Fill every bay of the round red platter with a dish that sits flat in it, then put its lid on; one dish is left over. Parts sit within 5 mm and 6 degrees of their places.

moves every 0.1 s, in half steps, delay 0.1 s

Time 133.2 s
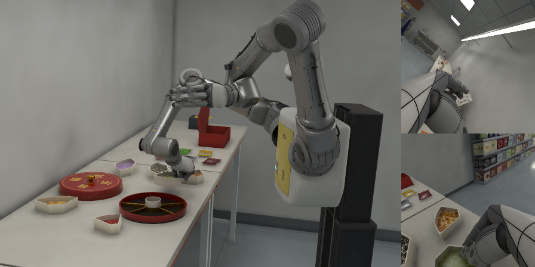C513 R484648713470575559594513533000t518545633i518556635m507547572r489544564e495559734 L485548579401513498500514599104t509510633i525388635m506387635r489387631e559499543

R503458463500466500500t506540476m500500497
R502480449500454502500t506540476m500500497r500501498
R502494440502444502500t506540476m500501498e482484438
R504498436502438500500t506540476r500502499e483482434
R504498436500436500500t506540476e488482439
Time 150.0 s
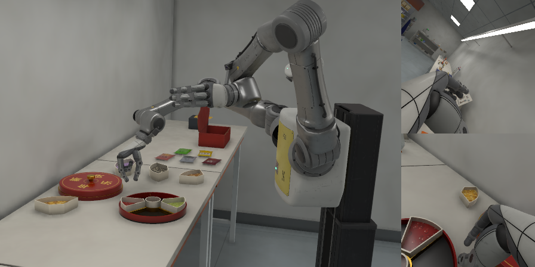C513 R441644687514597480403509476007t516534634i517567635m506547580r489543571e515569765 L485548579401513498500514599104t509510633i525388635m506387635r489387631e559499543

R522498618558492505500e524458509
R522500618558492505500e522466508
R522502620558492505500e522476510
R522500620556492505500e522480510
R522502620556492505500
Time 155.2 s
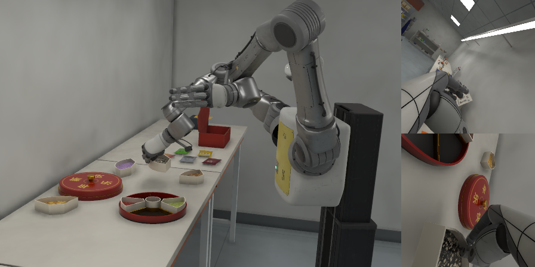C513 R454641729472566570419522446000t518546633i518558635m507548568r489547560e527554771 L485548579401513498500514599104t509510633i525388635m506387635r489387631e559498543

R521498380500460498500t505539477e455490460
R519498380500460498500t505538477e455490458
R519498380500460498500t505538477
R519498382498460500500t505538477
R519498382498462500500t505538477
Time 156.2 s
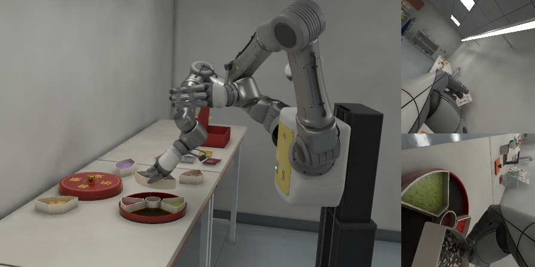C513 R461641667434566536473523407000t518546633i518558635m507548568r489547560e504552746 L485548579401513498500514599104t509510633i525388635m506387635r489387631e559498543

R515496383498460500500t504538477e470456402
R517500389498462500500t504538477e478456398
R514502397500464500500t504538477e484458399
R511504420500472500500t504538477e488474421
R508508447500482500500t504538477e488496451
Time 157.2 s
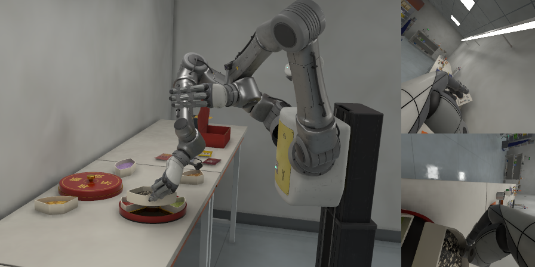C513 R465643632426567507511523403000t518546633i518558635m507548568r489547560e495543715 L485548579401513498500514599104t509510633i525388635m506387635r489387631e559498543

Rt504538477
Rt504538477
Rt504538477
Rt504538477
R503500504t504538477
Rt504538478
Rt504538478
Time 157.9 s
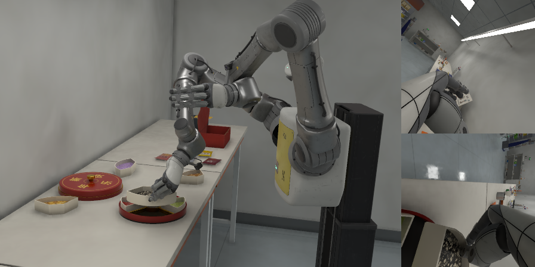C513 R465643632426567507511523403000t518546633i518558635m507548568r489547560e495543715 L485548578401513498500514599104t509510633i525388635m506387635r489387631e559498543

Rt504538478i509457471
Rt504538478
Rt504538478
R503496504496502501500t504538478
R501496504492502500500t504538478
R499498506487504498500t504538478
R499504506485506499500t504538478
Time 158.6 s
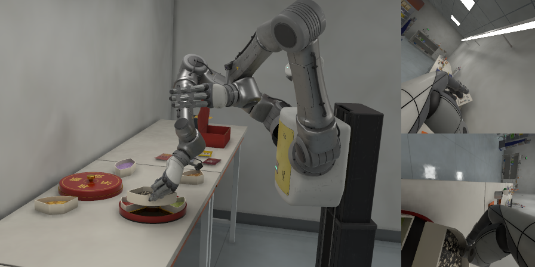C513 R465643632426567505510519402000t518546633i518558635m507548568r489547560e495544717 L485548578401513498500514599104t509510633i525388635m506387635r489387631e559498543

R501514506488504500500t504538478
R502524502t504538478
R502530500500500500500t504538478
R502532500t504538478
R502530500t504538478
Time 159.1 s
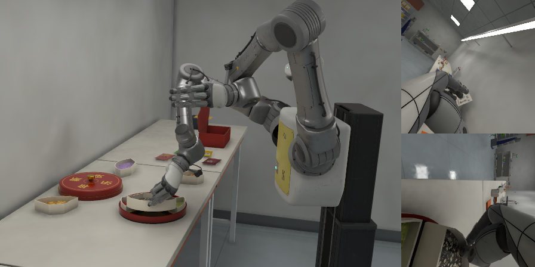C513 R465649633427568503508512401000t518546633i518558635m507548568r489547560e493553722 L485548578401513498500514599104t509510633i525388635m506387635r489387631e559498543

R504530501502500500500t504538478
R504526499t504538478
R504522499t504538478
R502514500t504538478
R502508502t503529485i507466480
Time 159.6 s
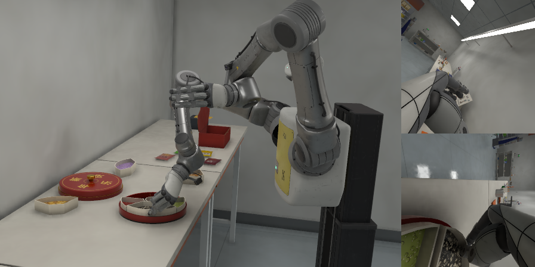C513 R465656633427568503508513401000t518546633i518558635m507548568r489547560e490560721 L485548578401513498500514599104t509510633i525388635m506387635r489387631e559498543

Rt501511496i502487495
R502500502t500500499i500501500
Rt500500499
Ri500501500
Rt500501500
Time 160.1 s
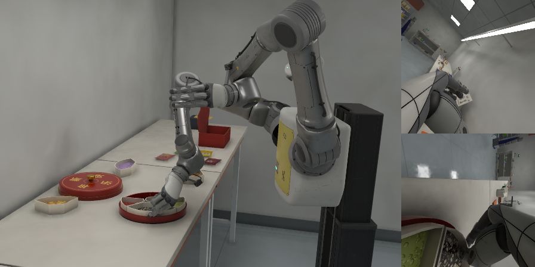C513 R465657633427568503508513401000t517543633i518560636m507548568r489547560e490562721 L485548578401513498500514599104t509510633i525388635m506387635r489387631e559498543

Rt500498500i500502499
Rt499492500i499507499m500499503r500499503
Rt499491500i499508499m500500505r500497506
Rt499494501i499505501m500497506r500497507
R502494500i499501501m500499507r500498507
R502486500
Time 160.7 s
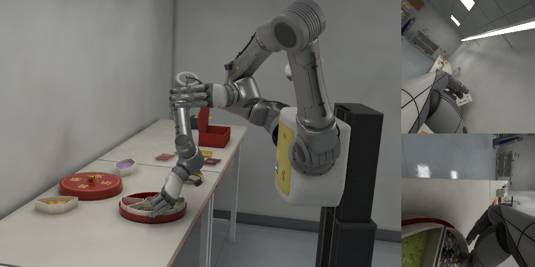C513 R465657633427568503508513401006t516535634i517568635m507547573r489544566e490561721 L485548578401513498500514599104t509510633i525388635m506387635r489387631e559498543

R502470502i500498500m500501504r500500503
R502448502
R498438500500502498500m500500502
R490450502501512494500m500501502
R475470507502526487500
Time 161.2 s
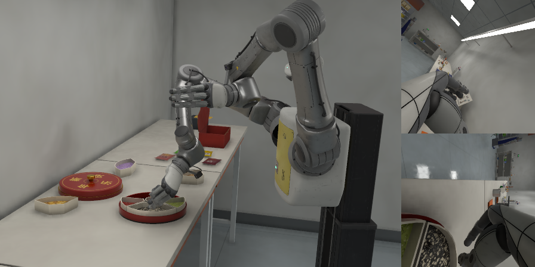C513 R465648633427568503508513401006t516535634i517567636m507546579r489543571e493553722 L485548578401513498500514599104t509510633i525388635m506387635r489387631e559498543

R457486511500544480500
R442492514497558474500
R434494515494566471500
R431496520490568469500
R431496522486568470500
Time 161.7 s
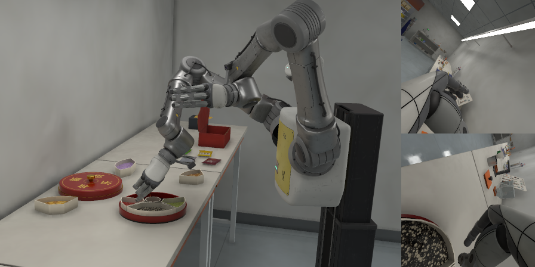C513 R453644637448581528470514406006t516535634i517566636m507547580r489543571e494546714 L485548578401513498500514599104t509510633i525388635m506387635r489387631e559498543

R429496524482570473500
R430496526481570475500
R432496526477570478500
R432496528474570481500
R433496530472568483500
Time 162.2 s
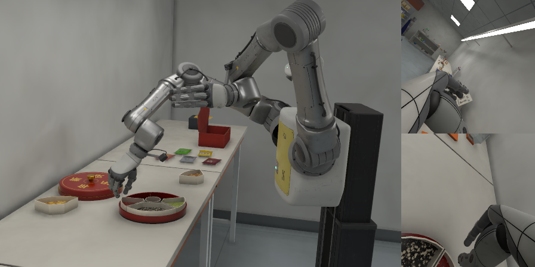C513 R437644643491594534423515438006t516535634i517566636m507547580r489543571e491553713 L485548578401513498500514599104t509510633i525388635m506387635r489387631e559498543

R433498532471568487500
R433498534470570492500e492530502
R437498533468570494500
R437498531467570498500
R439498531468570502500
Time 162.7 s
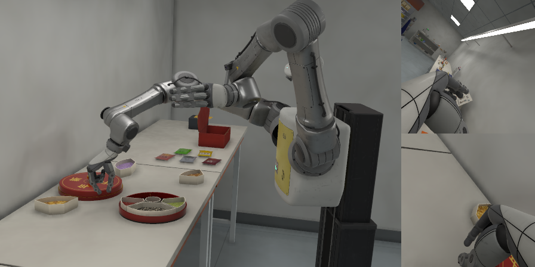C513 R420644649516599504402517490006t516535634i517566636m507547580r489543571e488561714 L485548578401513498500514599104t509510633i525388635m506387635r489387631e559498543

R441500532469570506500
R443498532469570510500
R445500529470570514500
R446500527473570516500
R446500527473570520500
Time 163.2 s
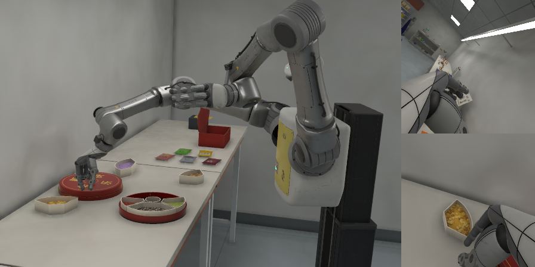C513 R403644655503595469413517546006t516535634i517566636m507547580r489543571e488566715 L485548579401513498500514599104t509510633i525388635m506387635r489387631e559498543

R446500525476572523500
R448500525479572527500
R449500520483570528500
R451504518487566527500
R458512514491558524500
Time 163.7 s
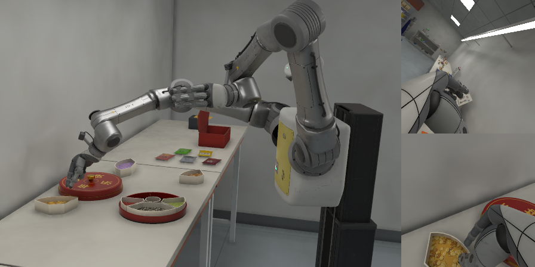C513 R387644661461583460452519586006t516535634i517566636m507547580r489543571e486568706 L485548579401513498500514599104t509510633i525388635m506387635r489387631e559498543

R469518510494544520500
R485520505496526513500
R496514503499512506500
R502508502
hold
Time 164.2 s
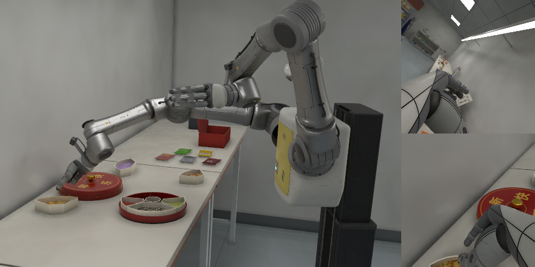C513 R379648664439574472480519596006t516535634i517566636m507547580r489543571e484576694 L485548578401513498500514599104t509510633i525388635m506387635r489387631e559498543

hold
hold
R500502500
R496508499
R493522497
R493532497
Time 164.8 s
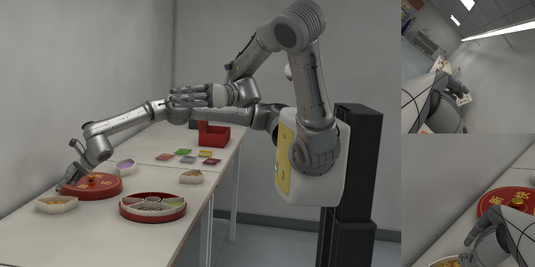C513 R378650664439574472480519596006t516535634i517566636m507547580r489543571e484577693 L485548578401513498500514599104t509510633i525388635m506387635r489387631e559498543

R498536498
R502532500t500502500i500498500
R504522501t501505500i501494500
hold
R502500502t501505500i501494500
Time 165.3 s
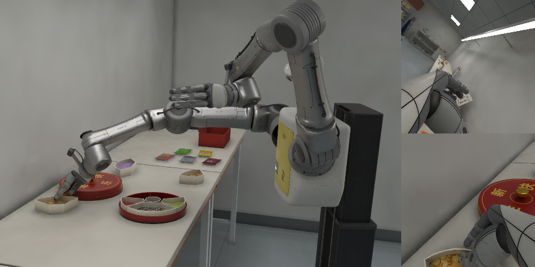C513 R377658663439574472480519596003t516537634i517564636m507547580r489543571e484585690 L485548578401513498500514599104t509510633i525388635m506387635r489387631e559498543

Rt501504500i501494500
Rt501504500i501494500
Ri500496499
Rt502516494i503483493m500500498r500500499
Rt504532484i506468482m500500496r500500497
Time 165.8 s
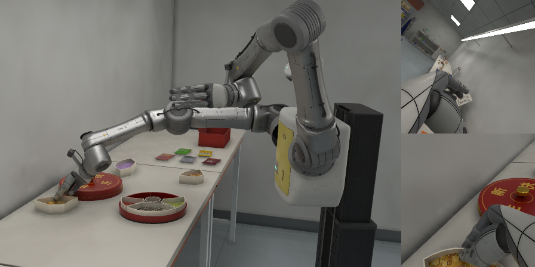C513 R377658663439574472480519596000t517541635i518557636m507547580r489543571e484585690 L485548578401513498500514599104t509510633i525388635m506387635r489387631e559498543

Rt506543474i508458471
Rt506541475i507459472m500500497r500500497
Rt506542475m500500497r500500497
Rt506541475m500500497r500500497
R504494501t506541475m500500497r500500497
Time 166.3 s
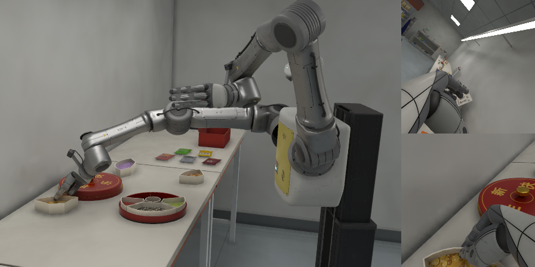C513 R377659663439574473480519596000t517544634i519555635m507548575r489543567e484585690 L485548578401513498500514599104t509510633i525388635m506387635r489387631e559498543

Rt506541475m500500497r500501497
R504494501t506541475i509458472m500500497r500501497
Rt506541475m500500497
Rt506541475m500500497r500501498
R504496501t506540476m500501498
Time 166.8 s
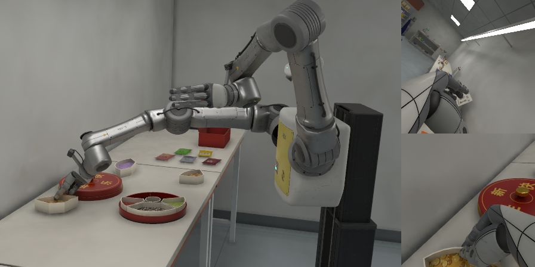C513 R377658663439574473480519596000t518544634i518556635m507548570r489544562e484585690 L485548578401513498500514599104t509510633i525388635m506387635r489387631e559498543

R504490501t506540476r500501499
R504482501t506540476m500501499r500502499
R504462501t506540476
R504440501t506540476
R515424503500504500500t506540476
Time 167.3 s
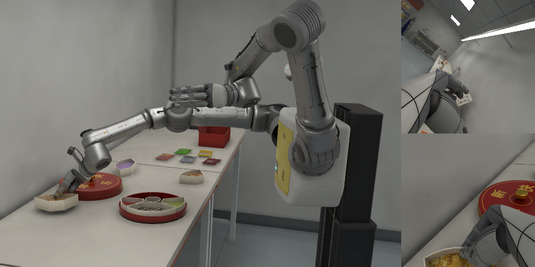C513 R377655663439574473480519596000t518544634i518556635m507549568r489547560e484582691 L485548578401513498500514599104t509510633i525388635m506387635r489387631e559498543

R532420506500506500500t506540476e505430515
R555434511500512500500t505540476
R583460516500518500500t505540476
R604482520500522498500t505540476
R615494524500526498500t505540476
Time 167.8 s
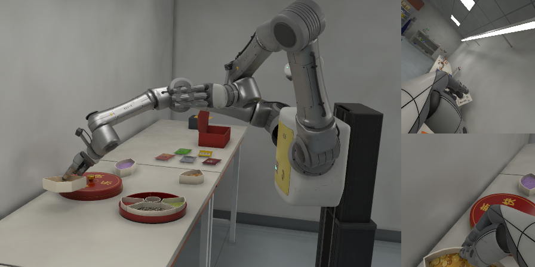C513 R387639665436574478487519597000t518544634i518556635m507549568r489547560e486563697 L485548578401513498500514599104t509510633i525388635m506387635r489387631e559498543

R621498525500528498500t505540476
R623500524500528498500t505540476
R623500522502528498500t505540476e516460509
R621500523501528496500t505540476e515466503
R621500523499528496500t505540476
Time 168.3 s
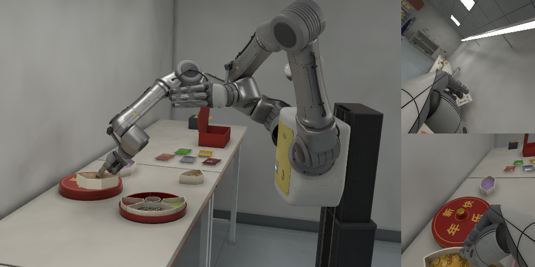C513 R417638672432573493510519598000t518544634i518556635m507549568r489547560e491548703 L485548578401513498500514599104t509510633i525388635m506387635r489387631e559498543

R621500523500528498500t505540476
R621500525500528498500t505540476
R621500525502530498500t505540476
R621500523500530498500t505540476e508484498
R621500523500528498500t505540476
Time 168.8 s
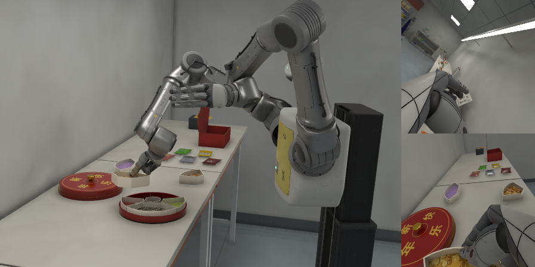C513 R447638679433574509533519592000t518544634i518556635m507549568r489547560e495541706 L485548578401513498500514599104t509510633i525388635m506387635r489387631e559498543

R617500524500528498500t505540476
R611504523502526498500t505540476
R591512518500522498500t505540476
R564522512500516498500t505540476
R536524507500510498500t505540476
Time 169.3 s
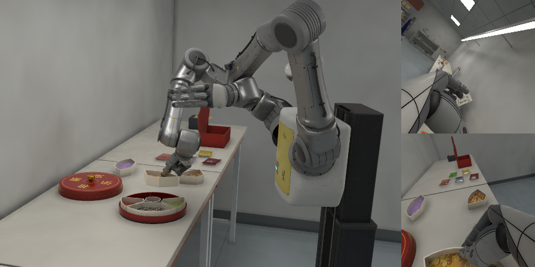C513 R475639685436574523552519583000t518544634i518556635m507549568r489547560e496538706 L485548578401513498500514599104t509510633i525388635m506387635r489387631e559498543

R519516504t505540476
R509506502t505540476
Rt505540476
Rt505540476
R502498500t505540476
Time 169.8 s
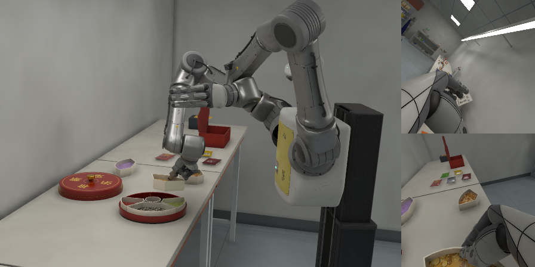C513 R480643687438574526556519581000t518544634i518556635m507549568r489547560e495541705 L485548578401513498500514599104t509510633i525388635m506387635r489387631e559498543

Rt505540476
Rt505540476
Rt505540476
R500500500t505540476
Rt505540476
Rt505540476
Rt505540476
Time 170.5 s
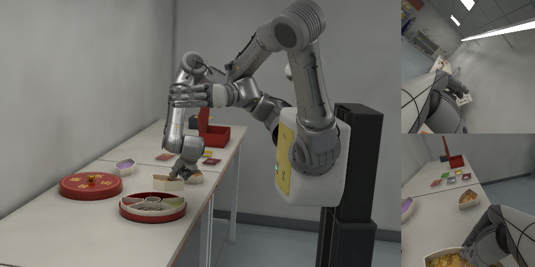C513 R479643686438574526556518581000t518544634i518556635m507549568r489547560e495541705 L485548578401513498500514599104t509510633i525388635m506387635r489387631e559498543

Rt505540476
Rt505540476
R502498500504500499500t505540476
R502498498508500498500t505540476
R502502498512498498500t505540476
R502506498514498497500t505540476
R502516500510498498500t505540476
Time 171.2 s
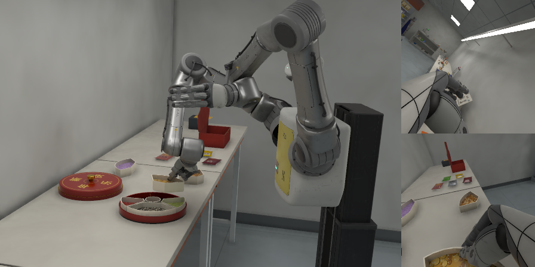C513 R479644686439574530556512582000t518544634i518556635m507549568r489547560e494542702 L485548578401513498500514599104t509510633i525388635m506387635r489387631e559498543

R502524500t505540476
R502530502t505540476
R502532502t505540476
R502532502t505540476e489524488
R502530502498500502500t505540476
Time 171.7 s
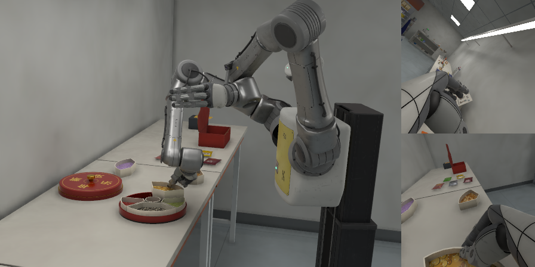C513 R479651686440573532555509583000t518544634i518556635m507549568r489547560e491548698 L485548578401513498500514599104t509510633i525388635m506387635r489387631e559498543

R502526502t505540476
R504522501498500500500t505540476
R504514501t505540476
R502506502t504532484i507467481
R502502500t501511496i502488495
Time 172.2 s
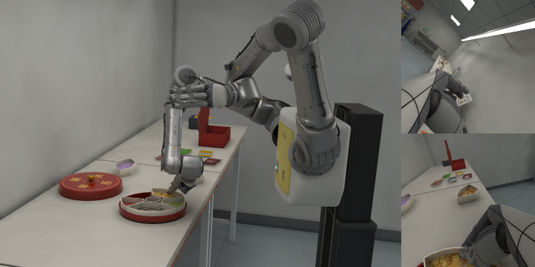C513 R479657686439573532555510583000t518544634i518556635m507549568r489547560e489553695 L485548578401513498500514599104t509510633i525388635m506387635r489387631e559498543

R502500500t500500499i500501500
Rt500500499
Rt500500499i500501500
hold
Rt500498500i500502500
Rt499494500i499508499m500499503r500498503
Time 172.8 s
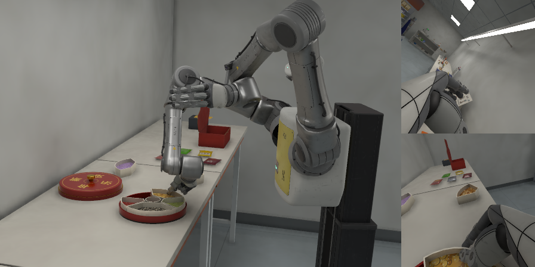C513 R479657686439573531555511583000t517541633i518558636m507549568r489547560e489554695 L485548578401513498500514599104t509510633i525388635m506387635r489387631e559498543

Rt498492501i498510499m500499504r500497507
Rt499495501i498507500m500499508r500497507
R502496502i499502501m500499504r500499506
R502488502m500500502r500500504
R502472502t500501500m500500502r500500503
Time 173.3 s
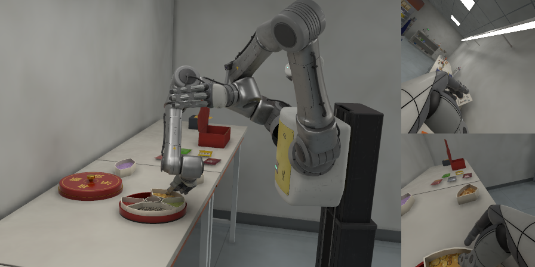C513 R479657686439573531555511583008t516534634i516567636m507547575r489544569e489553696 L485548578401513498500514599104t509510633i525388635m506387635r489387631e559498543

R500450502m499501504
R498438509500496500500m500500502
R489448527500490500500m500500502
R476468552500478500500m500500502
R460484584498464500500
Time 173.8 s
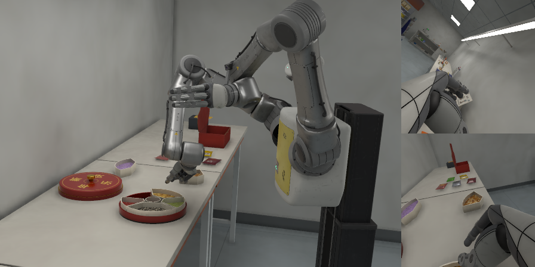C513 R477645689438573528551511585006t516535634i517567636m507547578r489544571e493544701 L485548578401513498500514599104t509510633i525388635m506387635r489387631e559498543

R452494609498454500500m500500502e534490642
R456498627498446500500e554510689
R469500631498442500500e585524713
R491500626496442501500e623532718
R511498618498442500500e665542714
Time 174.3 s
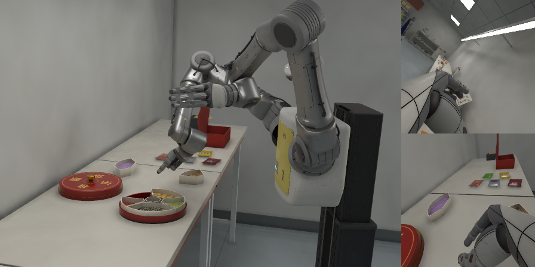C513 R466645717433574496509513599006t516535634i517567636m507547580r489544571e505542740 L485548579401513498500514599104t509510633i525388635m506387635r489387631e559498543

R526496611498442500500e703548692
R538496607500444500500e729550658
R556496595500446500500
R569500582498448500500
R582504573498450498500e743580543
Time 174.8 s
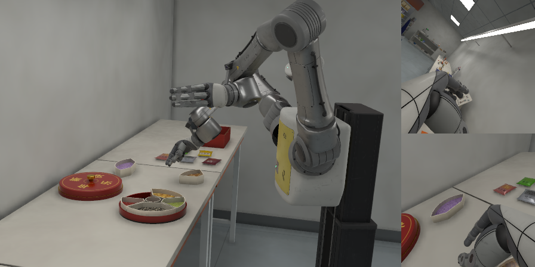C513 R475645742444575464462515591006t516535634i517567636m507547580r489544571e556554784 L485548579401513498500515599104t509510633i525388635m506387635r489387631e559498543

R590506572498450498500e711554505
R576508564500460502500
R552512545499472504500
R529514521498486502500
R512510508
